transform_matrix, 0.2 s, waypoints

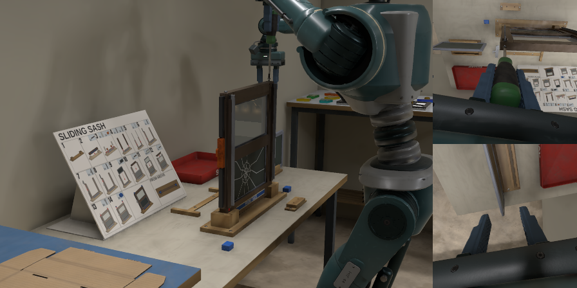R 489 -439 315, -1 -1 -100, 100 3 -1, 44. L 365 -159 523, 2 0 -100, 18 98 1, 29. Base. Camera -308 1478 558, 45 -87 -21, -89 -46 0
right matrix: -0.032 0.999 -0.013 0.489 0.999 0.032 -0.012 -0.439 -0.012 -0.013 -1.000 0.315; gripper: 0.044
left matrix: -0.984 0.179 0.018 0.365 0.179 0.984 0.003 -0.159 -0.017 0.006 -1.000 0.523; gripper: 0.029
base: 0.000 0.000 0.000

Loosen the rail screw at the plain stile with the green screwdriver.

right matrix: -0.032 0.999 -0.014 0.490 0.999 0.032 -0.012 -0.440 -0.012 -0.014 -1.000 0.314
left matrix: -0.938 -0.346 0.014 0.366 -0.346 0.938 0.012 -0.161 -0.017 0.007 -1.000 0.517; gripper: 0.000
